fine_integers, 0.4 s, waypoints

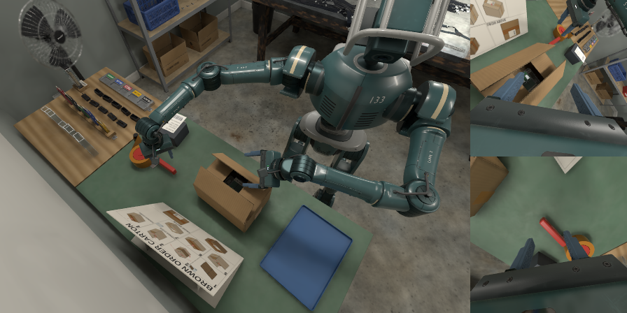R 494 -579 1020, -1 -7 -100, 81 -58 3, 59. L 432 -221 1125, 5 -78 -62, -84 -37 40, 93. Base. Camera 777 -61 1830, -45 -27 -85, -47 88 -3
49376,-57946,101969,27388,14124,-611,5854,43200,-22125,112518,20376,-10810,5836,9342,0,0,0

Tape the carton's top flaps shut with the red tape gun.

47470,-65400,96736,22827,18242,-3197,5854,45945,-20521,110222,17556,-13605,9265,10518,-9,-11,-2
